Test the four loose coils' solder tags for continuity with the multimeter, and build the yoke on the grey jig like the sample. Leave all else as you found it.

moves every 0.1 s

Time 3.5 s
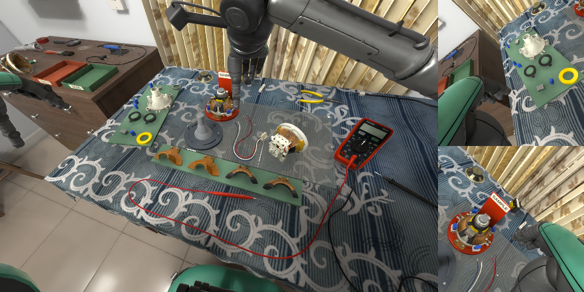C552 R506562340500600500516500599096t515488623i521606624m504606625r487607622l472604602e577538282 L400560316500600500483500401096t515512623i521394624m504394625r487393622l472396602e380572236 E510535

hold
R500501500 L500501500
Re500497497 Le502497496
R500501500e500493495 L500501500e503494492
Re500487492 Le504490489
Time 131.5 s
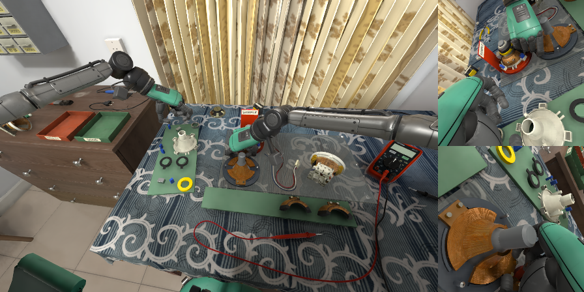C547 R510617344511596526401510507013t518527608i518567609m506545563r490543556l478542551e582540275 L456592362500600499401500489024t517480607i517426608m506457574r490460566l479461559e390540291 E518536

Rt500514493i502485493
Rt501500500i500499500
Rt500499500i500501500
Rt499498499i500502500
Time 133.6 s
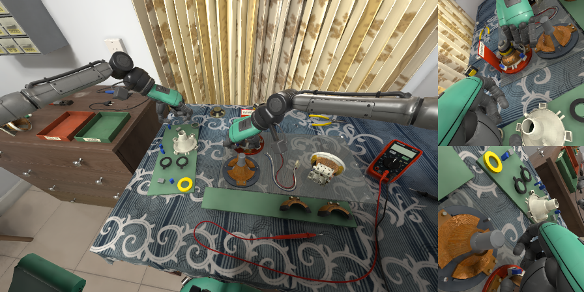C547 R510606344512596526401510507022t517521606i517572607m506544574r490540566l478540559e583534274 L456592362500600499401500489024t517480607i517426608m506457574r490460566l479461559e390540291 E518536

L501503500500505500500
L501506500500509500500
L502510500500513500500
L502511500500515500500
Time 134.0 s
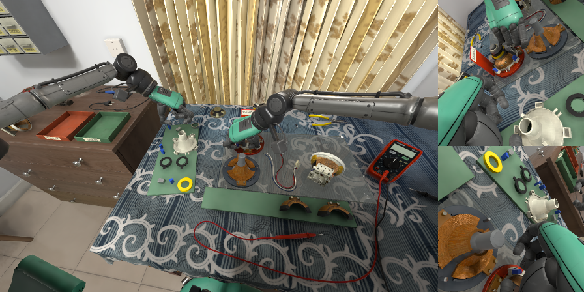C547 R510607344512596526401510507022t517521606i517572607m506544574r490540566l478540559e583534274 L456595362500600499400500502024t517480607i517426608m506457574r490460566l479461559e392541293 E518536

R500500500 L502514500500516500500
L502516500500516500500
L502516500500513500500
L501514500500509500500
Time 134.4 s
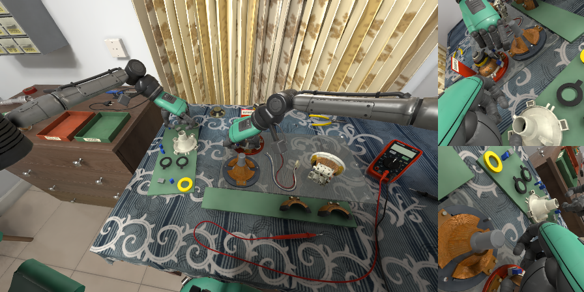C547 R510607344512596526401510507022t517521606i517572607m506544574r490540566l478540559e583534274 L457601363500600499402500522024t517480607i517426608m506457574r490460566l479461559e398544298 E518536

L500508500500505500500
hold
hold
L500500499
hold
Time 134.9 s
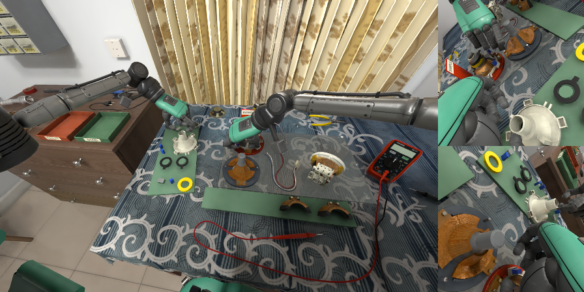C547 R510607344512596526401510507022t517521606i517572607m506544574r490540566l478540559e583534274 L457603363500600499403500524024t517480607i517426608m506457574r490460566l479461559e399544299 E518536

R504497498i500501500 L500503500
R510492494 L500507500
R519484488500500501500 L500511500
R529477481499501502500 L500512499
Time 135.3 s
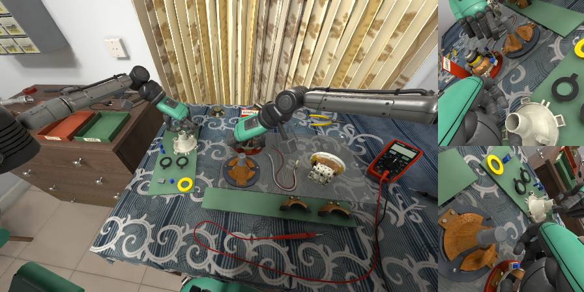C547 R515603341511596526401509507022t517521606i517573607m506544574r490540566l478540559e587532272 L457606363500600499403500524024t517480607i517426608m506457574r490460566l479461559e399545299 E518536

R537473476499501502500e537485472 L500511500
R542473473499501503500e539485466 L500510500
R545478471498501503500 L500507500t500494500i500505500
R548485469 L500504499
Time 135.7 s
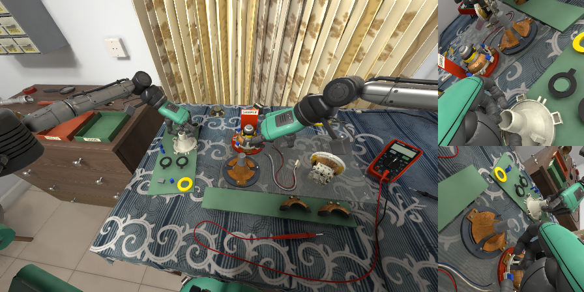C547 R532593331508597525401506509022t517521606i517573607m506544574r490540566l478540559e603527259 L457609363500600499403500524020t517478607i517428608m506457574r490460566l479461559e400547299 E518536

R549491468498501502500 Li501505500
R549495468498501502500e531504453 Li501505500
R550499468498501503500e526504453 Li501505500
R550501469498501503500 Lt500499500i500505500
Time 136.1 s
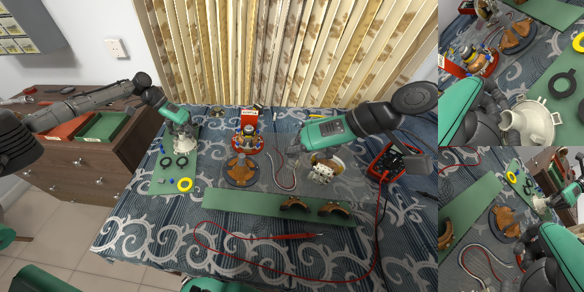C547 R551591318505597524401502510022t517521606i517573607m506544574r490540566l478540559e616528241 L457610363500600499403500524014t517474607i518434608m506457574r490460566l479461559e400547299 E518536

R550503468498501502500 Lt501497500i501505500
R549506468498501502500 Lt500500499i500501499
R548511469498501502500 L500498500t500498498i500503498m500500499
R548517470498501503500 L499495500t500496498i500505497m500500497r500500497l500500497
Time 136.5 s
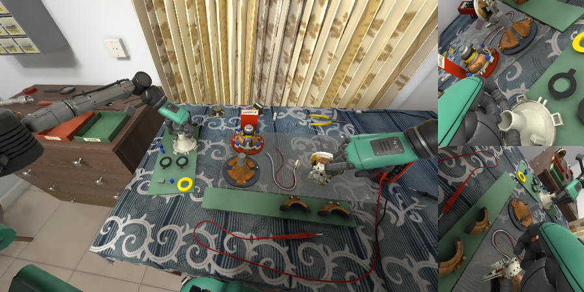C547 R570594306502598522401499512022t517521606i517573607m506544574r490540566l478540559e622533221 L457609363500600499403500524012t517474606i518436608m506457573r490460566l479461559e400547299 E518536

R545521472499501502500 L500490500t501494498i501506497m500500497
R540522474499501502500 L500486500m500500497r500500497l501500497
R530521480 L500484500t500494498i501507497m500500497r500500497l501499498
R519519488499501501500 L500485500m500500497l501499498e498492499
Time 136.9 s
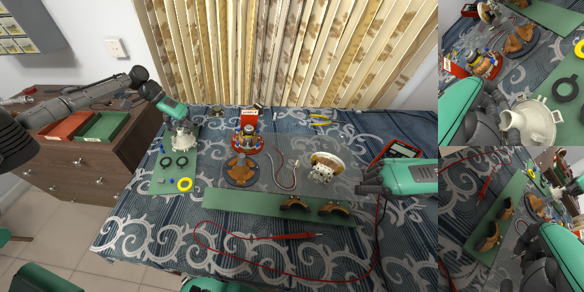C547 R584602297499598522401496513022t517521606i517573607m506544574r490540566l478540559e623537208 L456604363500600499403500524011t517473607i518435608m506457569r490460561l479460555e399546299 E518536

R508514495 L500489500m500500497r500500497l500500498
R503507499 Lt500495498m500500497l500500498
Lm500500497r500499497l500500498
hold
Lm500499498r500499498l500499498
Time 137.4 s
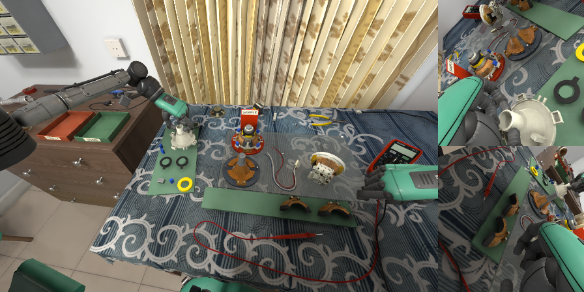C547 R586605297499598521401496513022t517521606i517573607m506544574r490540566l478540559e623538207 L457602363500600499403500524011t517472607i517435608m506457565r490459558l479460553e399544299 E518536

L501498499500499501500
L506494496500495500500
L512489493500491500500m500499498r500499499l500499499
L518483488501486500500
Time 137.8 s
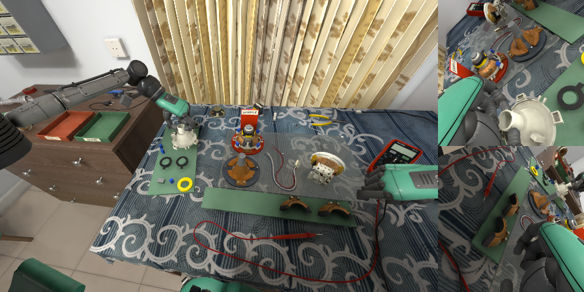C547 R586605297499598521401496513022t517521606i517573607m506544574r490540566l478540559e623538207 L459600361500600499402500518012t517472607i517435608m506455563r490459557l478459551e397543297 E518536

L523479485501483500500
L526479483501481499500r499498499
L527481483500480499500
L528483482500480500500
